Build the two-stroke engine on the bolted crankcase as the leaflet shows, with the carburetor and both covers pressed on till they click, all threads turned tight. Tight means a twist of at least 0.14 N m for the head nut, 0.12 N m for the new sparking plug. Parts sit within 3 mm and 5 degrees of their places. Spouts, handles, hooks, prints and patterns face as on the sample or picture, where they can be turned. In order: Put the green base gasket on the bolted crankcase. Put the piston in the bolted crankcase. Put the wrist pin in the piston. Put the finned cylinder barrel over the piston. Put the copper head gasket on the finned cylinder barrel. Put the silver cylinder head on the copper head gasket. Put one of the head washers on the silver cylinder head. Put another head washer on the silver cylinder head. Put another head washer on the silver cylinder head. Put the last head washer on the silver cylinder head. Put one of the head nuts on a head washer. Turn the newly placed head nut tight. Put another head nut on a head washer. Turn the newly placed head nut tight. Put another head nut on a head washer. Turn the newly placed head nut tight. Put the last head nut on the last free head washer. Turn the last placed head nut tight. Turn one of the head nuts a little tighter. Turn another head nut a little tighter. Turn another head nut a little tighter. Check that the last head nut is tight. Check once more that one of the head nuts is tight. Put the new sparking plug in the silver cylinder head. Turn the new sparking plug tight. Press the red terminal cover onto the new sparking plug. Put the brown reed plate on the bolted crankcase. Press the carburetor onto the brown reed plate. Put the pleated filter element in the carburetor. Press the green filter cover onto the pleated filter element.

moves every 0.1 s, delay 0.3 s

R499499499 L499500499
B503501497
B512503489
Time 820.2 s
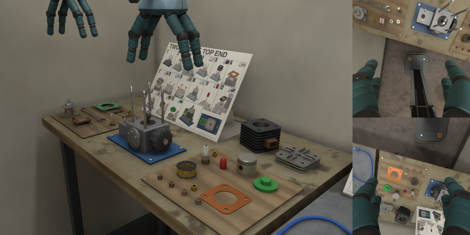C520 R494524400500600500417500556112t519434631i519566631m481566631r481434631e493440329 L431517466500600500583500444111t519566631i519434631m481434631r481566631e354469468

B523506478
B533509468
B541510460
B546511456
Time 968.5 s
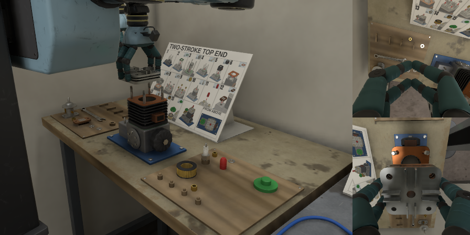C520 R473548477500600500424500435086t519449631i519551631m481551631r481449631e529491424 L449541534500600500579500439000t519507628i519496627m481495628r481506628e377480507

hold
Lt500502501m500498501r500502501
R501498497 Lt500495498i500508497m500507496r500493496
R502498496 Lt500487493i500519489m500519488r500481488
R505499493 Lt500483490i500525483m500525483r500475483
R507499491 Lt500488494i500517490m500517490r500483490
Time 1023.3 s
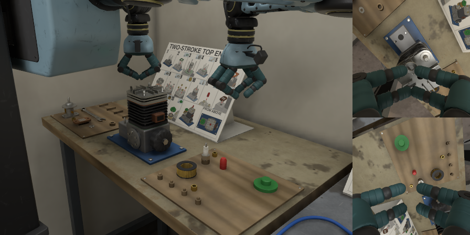C520 R536553431500600501408500462014t519485609i519515609m481515609r481485609e556492357 L474553473500600501600500504009t519512609i519487609m481493607r481506608e408488508

L501501482
L500500492499501500500
hold
hold
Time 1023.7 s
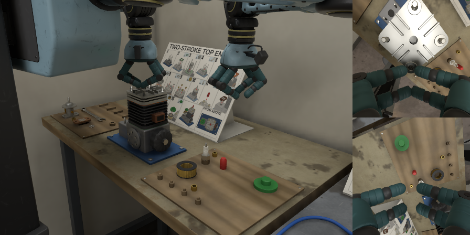C520 R536554431500600501408500462014t519485609i519515609m481515609r481485609e556492357 L477554456500600501600500493009t519512609i519487609m481493607r481506608e420489505

hold
hold
hold
L498500500
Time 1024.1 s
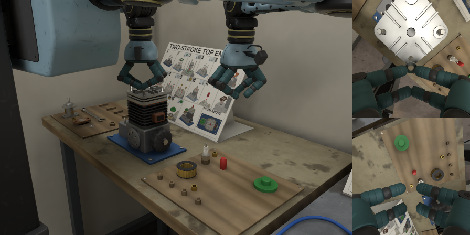C520 R536554431500600501408500462014t519485609i519515609m481515609r481485609e556492357 L478555454500600500600500492009t519512609i519487609m481493607r481506608e421490504

L497500500
hold
L498500500
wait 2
L499500501
L499501502499500500500
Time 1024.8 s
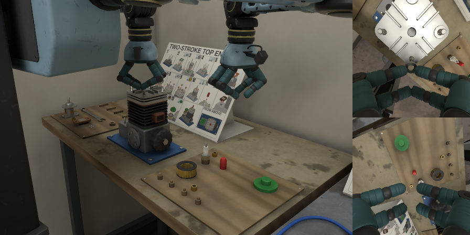C520 R536554431500600501408500462014t519485609i519515609m481515609r481485609e556492357 L477555454500600500600500492009t519512609i519487609m481493607r481506608e421490504

L499503503
L498505503
L498505503499500500500
L499505502
L499504501
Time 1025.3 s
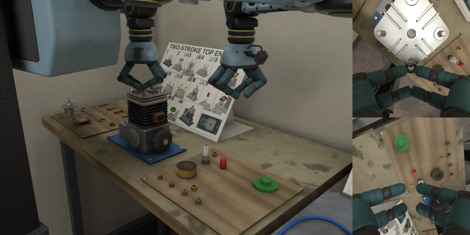C520 R536554431500600501408500462014t519485609i519515609m481515609r481485609e556492357 L477555454499600499600500492009t519512609i519487609m481493607r481506608e421490505

L499504500
L498503499
L498503499
L498504499
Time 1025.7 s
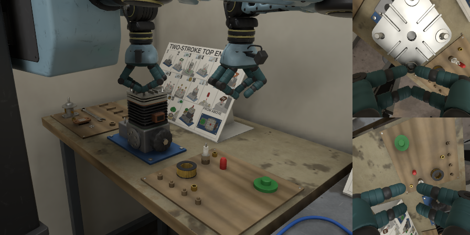C520 R536554431500600501408500462014t519485609i519515609m481515609r481485609e556492357 L477557455499600498600500492009t519512609i519487609m481493607r481506608e420491505

L498505500
L498506500
L498506500
L498505500
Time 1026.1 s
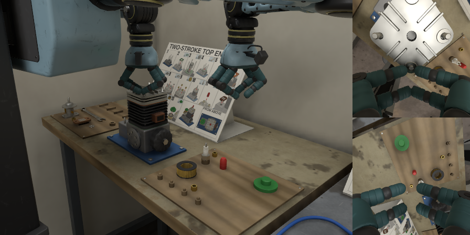C520 R536554431500600501408500462014t519485609i519515609m481515609r481485609e556492357 L477559455499600498600500492009t519512609i519487609m481493607r481506608e420492505

hold
hold
hold
Lt500498499
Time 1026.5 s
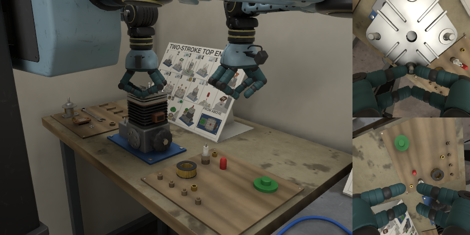C520 R536554431500600501408500462014t519485609i519515609m481515609r481485609e556492357 L477561455499600498600501492009t519512609i519487609m481493607r481506608e420493505

Lt500499500i500502499m500501500r500499500
Lt500501500i500499500m500499500r500501500
Lt500503500i500496500m500497500r500503500
Lt500504500i500495500m500496500r500504500
Lt500502500i500499500m500494500r500506500
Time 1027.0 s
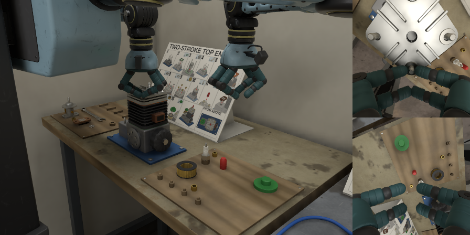C520 R536554431500600501408500462014t519485609i519515609m481515609r481485609e556492357 L477561455499600498600500492009t519512609i519487609m481493608r481506608e420493505

Lm500494501r500506501
hold
hold
hold
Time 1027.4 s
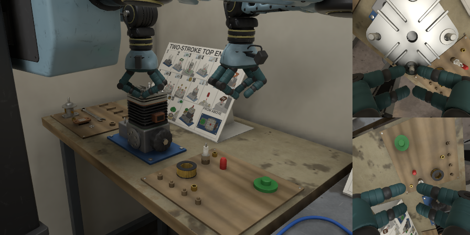C520 R536554431500600501408500462014t519485609i519515609m481515609r481485609e556492357 L477561455499600498600500492016t519516609i519484609m481489608r481510608e420493505

L499497499t500503500i500497500m500496501r500504501
L499493499
L498487500r500503500
L496482503500499500500m500499500
L488481510500498500500
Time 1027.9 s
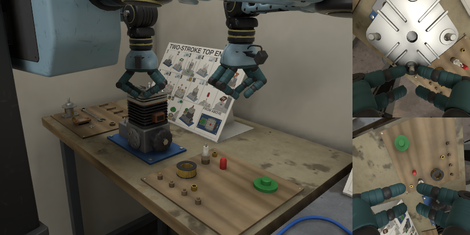C520 R536554431500600501408500462014t519485609i519515609m481515609r481485609e556492357 L477561455499600498600500492015t519516609i519485609m481485609r481515609e420493505

L478484520500496500500
L465490534500494500500
L453497545500492500500
L446504552501490500500e423495507
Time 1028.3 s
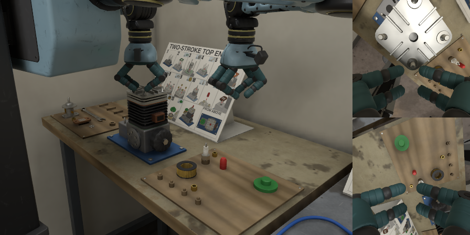C520 R536554431500600501408500462014t519485609i519515609m481515609r481485609e556492357 L476555456499600498600500493020t519518609i519482609m481482609r481518609e418490506

L444511554501488500500
L444519553501487501500
L446527551501487501500
L449536548501487501500
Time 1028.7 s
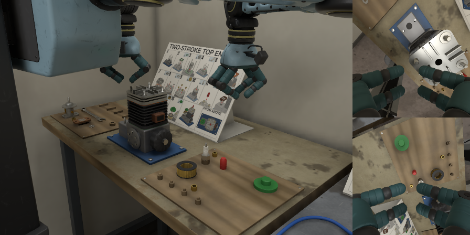C520 R536553431500600501408500462014t519485609i519515609m481515609r481485609e556492357 L463553470500600498600500502020t519518609i519482609m481482609r481518609e397489509

L453544545501487501500
L458553540501487501500
L463560534502488501500
L470562528502491501500
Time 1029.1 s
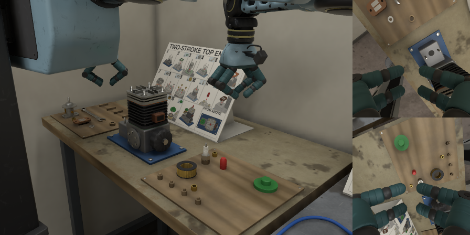C520 R536553431500600501408500462014t519485609i519515609m481515609r481485609e556491357 L445562487501600498599499517020t519518609i519482609m481482609r481518609e371490505

L476559521502493500500e502511499
L483548514501495500500e505510501
L489535509501497500500e506508502
L494520504
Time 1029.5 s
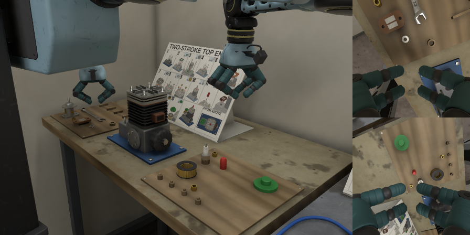C520 R536553431500600501408500462014t519485609i519515609m481515609r481485609e556491357 L432581500500600499595500531020t519518609i519482609m481482609r481518609e362494500

hold
hold
hold
hold
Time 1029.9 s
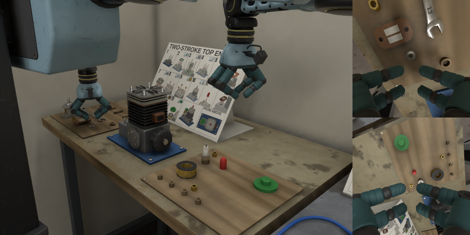C520 R536553431500600501408500462014t519485609i519515609m481515609r481485609e556491357 L427594504500600499594500535020t519518609i519482609m481482609r481518609e363497501

hold
hold
L501499499
hold
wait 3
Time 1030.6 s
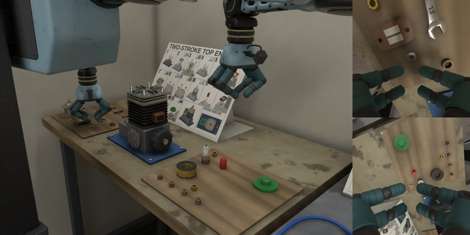C520 R536553431500600501408500462014t519485609i519515609m481515609r481485609e556491357 L427595504500600500594500535020t519518609i519482609m481482609r481518609e364497501

L499501500
L499502501
L499504502
L499505502
L498506502
L498506501
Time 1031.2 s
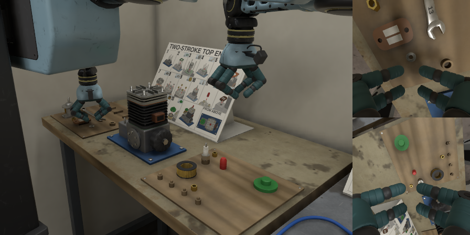C520 R536553431500600501408500462014t519485609i519515609m481515609r481485609e556491357 L427595504500600500594500535020t519518609i519482609m481482609r481518609e364498501

L499506501
L499507500
L499507499
L499507499
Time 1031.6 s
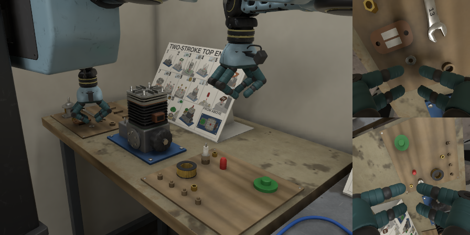C520 R536553431500600501408500462014t519485609i519515609m481515609r481485609e556491357 L427597505500600500594500535020t519518609i519482609m481482609r481518609e364498501

L500506499
L500506499
L500507499
L499507499
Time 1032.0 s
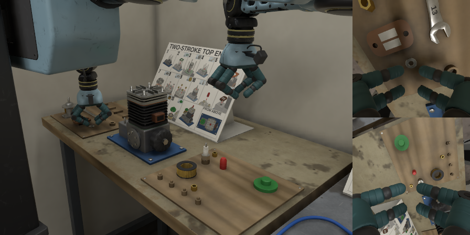C520 R536553431500600501408500462014t519485609i519515609m481515609r481485609e556491357 L427600505500600500594500535020t519518609i519482609m481482609r481518609e365499501

L499506499
L499504499
L499503499
L500503500
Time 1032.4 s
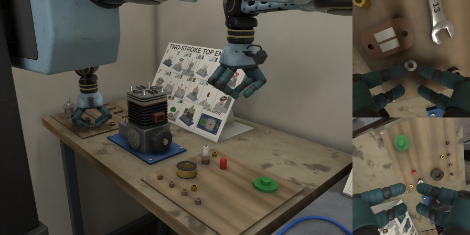C520 R536553431500600501408500462014t519485609i519515609m481515609r481485609e556491357 L427602505500600500594500535020t519518609i519482609m481482609r481518609e367500502

L500503500
L500499499
L499499499
hold
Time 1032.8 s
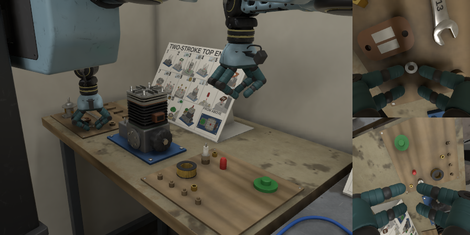C520 R536553431500600501408500462014t519485609i519515609m481515609r481485609e556491357 L427604505500600500594500535020t519518609i519482609m481482609r481518609e367501502

hold
hold
hold
Lt500497500i500502500m500502500r500498500
Lt500495500i500505500m500505500r500495500
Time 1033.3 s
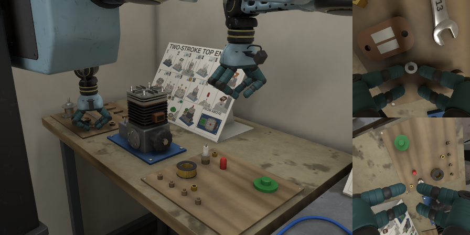C520 R536553431500600501408500462014t519485609i519515609m481515609r481485609e556491357 L427604505500600500594500535020t519518609i519482609m481482609r481518609e367501502

L500500500t500495500i500505500
Lt500495500i500505500m500505500r500495500
Lt500495500i500505500m500505500r500495500
Lt500495500i500505500m500505500r500495500
Lt500500499i500500499m500505500r500495500
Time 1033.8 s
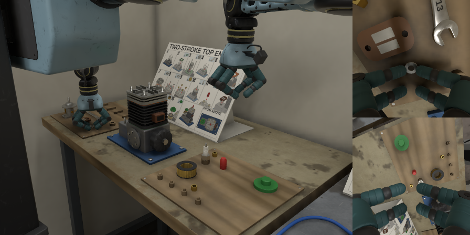C520 R536553431500600501408500462014t519485609i519515609m481515609r481485609e556491357 L427604505500600500594500535011t519513609i519486609m481486609r481514609e367501502

Lt500500499m500505500r500495500
Lm500505500r500495500
Lt500497499i500503499m500501499r500499499
Lt500496498i500506497m500502497r500498497
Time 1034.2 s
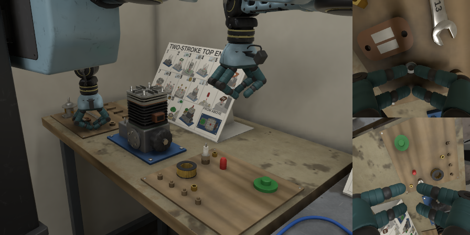C520 R536553431500600501408500462014t519485609i519515609m481515609r481485609e556491357 L427604505500600500594500535008t519512610i519487610m481492609r481508609e367501502

hold
L499501499
hold
hold
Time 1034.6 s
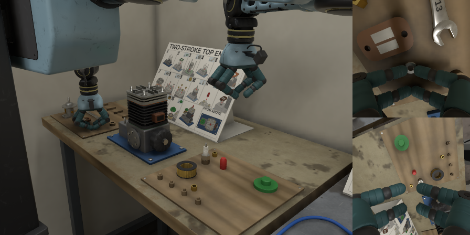C520 R536553431500600501408500462014t519485609i519515609m481515609r481485609e556491357 L427604505500600500594500535008t519511609i519487609m481494608r481507608e367501502

hold
L499500499
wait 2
L499497499
L500493499
L501485498500503500500
L504477496500507500500
L508470491500518500500
L512468487500530500500
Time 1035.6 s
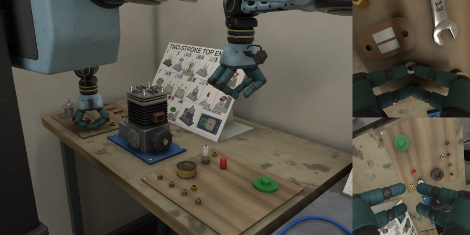C520 R536553431500600501408500462014t519485609i519515609m481515609r481485609e556491357 L427603505500600500594500535008t519511609i519487609m481494608r481507608e367501502

L514469485500539500500
L514472485500543500500
L514476485500544500500
L513478486500545500500e508492505
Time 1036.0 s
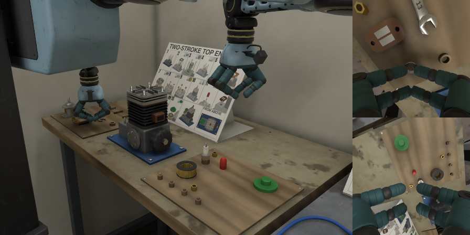C520 R536553431500600501408500462014t519485609i519515609m481515609r481485609e556491357 L429594503500600500599500517008t519511609i519487609m481494608r481507608e365498501

L513479486500545500500e511491506
L513480486500546500500
L513480485500546500500
L513480485500545500500
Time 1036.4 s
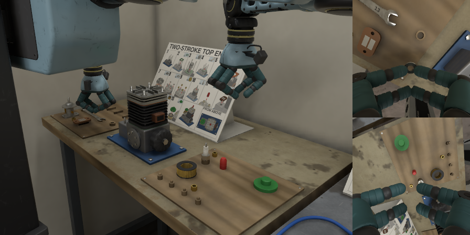C520 R536553431500600501408500462014t519485609i519515609m481515609r481485609e556491357 L434585498500600500594500466008t519511609i519487609m481494608r481507608e366495502

L514480485500545500500
L515479484500545500500
L517476482500545500500
L520473479500543500500
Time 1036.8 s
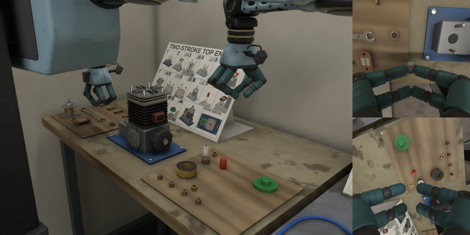C520 R536553431500600501408500462014t519485609i519515609m481515609r481485609e556491357 L439578494500600501563500422008t519511609i519487609m481494608r481507608e370493504

L526466473499534500500e531485509
L532460468499524500500
L534461465500514501500
L533466466
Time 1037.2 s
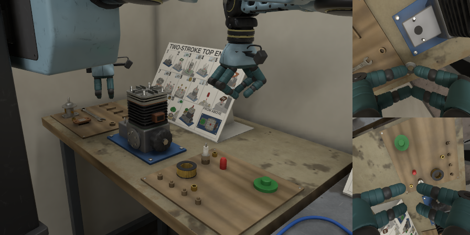C520 R536553431500600501408500462014t519485609i519515609m481515609r481485609e556491357 L445570488501600501514501401008t519511609i519487609m481494608r481507608e375490506

L525478473
L517488481
L508495490
hold
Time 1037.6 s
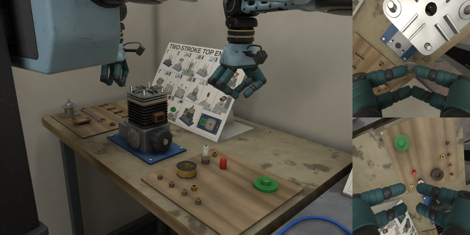C520 R536554431500600501408500462014t519485609i519515609m481515609r481485609e556491357 L457558477500600501492501400008t519511609i519487609m481494608r481507608e390485509

hold
L499500500499500499500
hold
hold
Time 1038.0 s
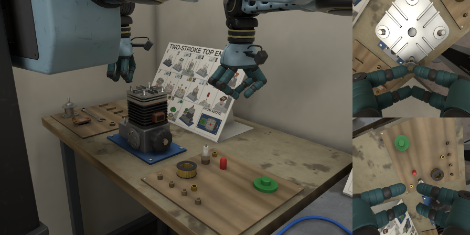C520 R536553431500600501408500462014t519485609i519515609m481515609r481485609e556491357 L461555473500600501492501400008t519511609i519487609m481494608r481507608e397484510

hold
hold
L498500499
hold
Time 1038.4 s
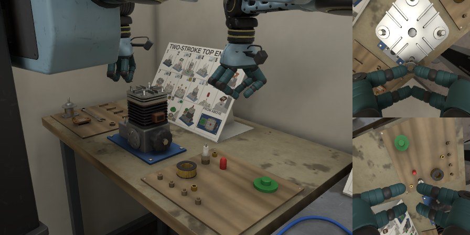C520 R536553431500600501408500462014t519485609i519515609m481515609r481485609e556491357 L461555473500600500492500400008t519511609i519487609m481494608r481507608e396484510

L498500500
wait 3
L499500499
L500501498501500501500
L502502498
L503504498
L503505498500500501500
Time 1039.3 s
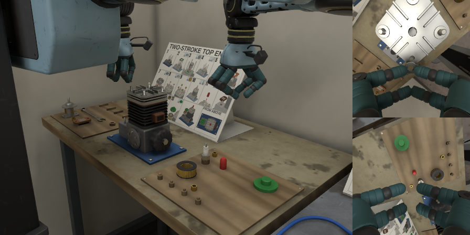C520 R536553431500600501408500462014t519485609i519515609m481515609r481485609e556491357 L461555473500600500492500400008t519511609i519487609m481494608r481507608e396484510

L501505498
L500504499
L499503500
L499503500
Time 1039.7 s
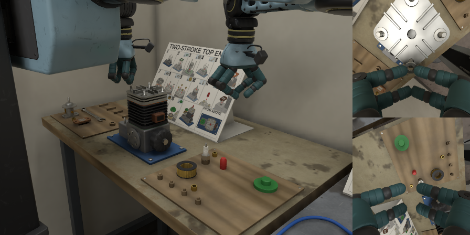C520 R536553431500600501408500462014t519485609i519515609m481515609r481485609e556491357 L462556472499600500492500400008t519511609i519487609m481494608r481507608e398485509

L499504499
L499506499
L499507499
L499507500
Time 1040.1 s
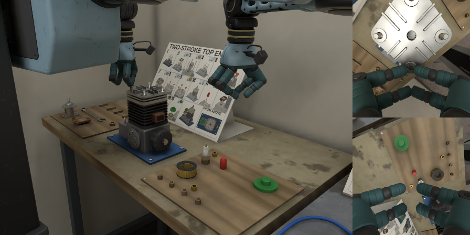C520 R536553431500600501408500462014t519485609i519515609m481515609r481485609e556491357 L463557472499600500492500400008t519511609i519487609m481494608r481507608e399485509

L499505500
L498503499
L498502499
hold
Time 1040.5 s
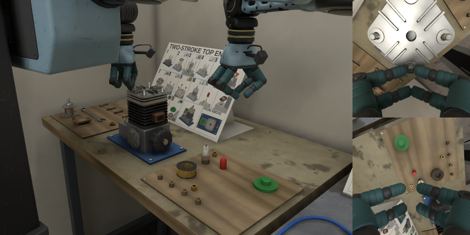C520 R536553431500600501408500462014t519485609i519515609m481515609r481485609e556491357 L463560472498600500492500400008t519511609i519487609m481494608r481507608e399487509

hold
hold
Lt500498499i500504497m500501499r500499499
Lt500499500i500501500m500501500r500499500
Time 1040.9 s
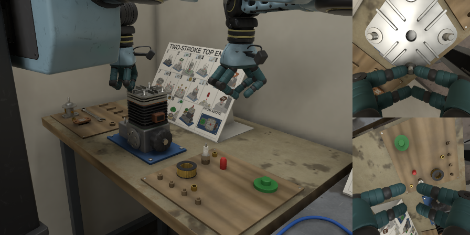C520 R536553431500600501408500462014t519485609i519515609m481515609r481485609e556491357 L462561472499600500492500400008t519511609i519487610m481494608r481507608e399487509

Lt500502500i500498500m500498500r500502500
Lt500504500i500496500m500496500r500504500
Li500495500m500496500r500504500
Li500499500m500494500r500506500
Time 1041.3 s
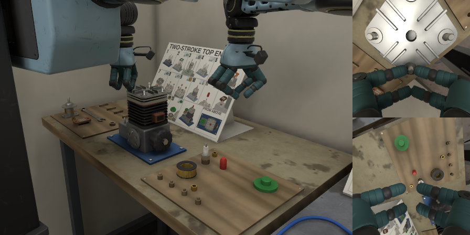C520 R536553431500600501408500462014t519485609i519515609m481515609r481485609e556491357 L462561472499600500492500400008t519511610i519487610m481493608r481507608e399487509

hold
hold
hold
hold
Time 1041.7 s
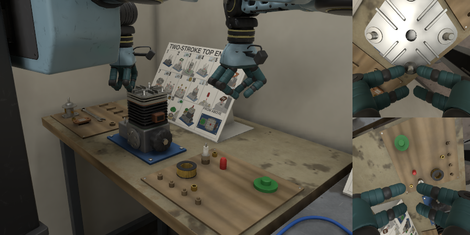C520 R536553431500600501408500462014t519485609i519515609m481515609r481485609e556491357 L462561472499600500492500400015t519515609i519484609m481488608r481512608e399487509

L499496500
L499493500
L499488499m500499501r500500501
L499485499r500501501
L499484499
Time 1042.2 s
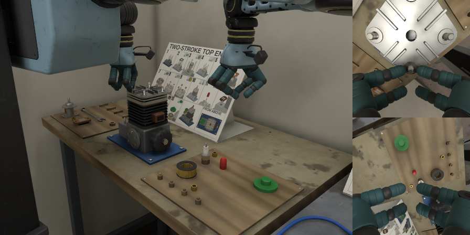C520 R536553431500600501408500462014t519485609i519515609m481515609r481485609e556491357 L462560472499600500492500400014t519515609i519484609m481486608r481514608e399487509

L499486500
L499491500
hold
hold
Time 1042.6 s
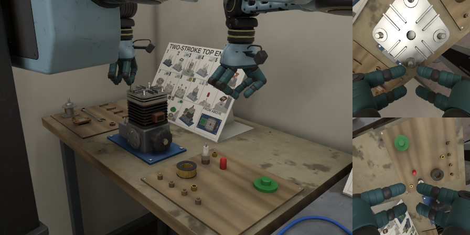C520 R536553431500600501408500462014t519485609i519515609m481515609r481485609e556491357 L462555472499600500492500400014t519515609i519484609m481485609r481515609e398485509

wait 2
Lt500506507i500495507m500494508r500506508
Lt500520518i500479518m500479519r500521519
Lt500537521i500461522m500461522r500539522
Lt500542513i500460515m500459515r500540515
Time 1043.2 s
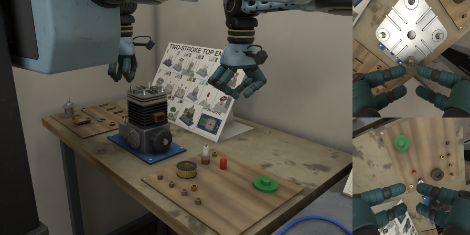C520 R536553431500600501408500462014t519485609i519515609m481515609r481485609e556491357 L463554472499600500492500400014t519515609i519484609m481485609r481515609e398484509

Lt500528505i500467505m500467505r500533505
Lt500515499
Li500492499
Lm500497499
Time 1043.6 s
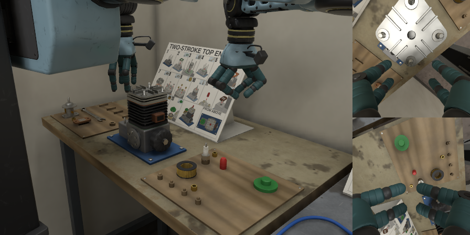C520 R536553431500600501408500462014t519485609i519515609m481515609r481485609e556491357 L463554472499600500492500400082t519551632i519452632m481452632r481548632e398484509

L498500500t500495500i500505500m500505500r500495500
L493503504t500488500i500512500m500512500r500488500
L486507511t500488500
L474515521t500489499i500510499m500510499r500490499e466502500
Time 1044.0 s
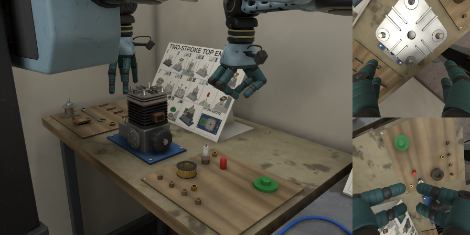C520 R536553431500600501408500462014t519485609i519515609m481515609r481485609e556491357 L463554472499600500492500400111t519565631i519434631m481434631r481566631e398484509

L463522531500498500500t500488500i500510499m500510499r500490499
L454527538500493500500t500488500i500511500m500511500r500489500
L451530541501485501500t500487500i500512500m500512500r500488500
L454528538501473502500t500488500i500512500m500512500r500488500
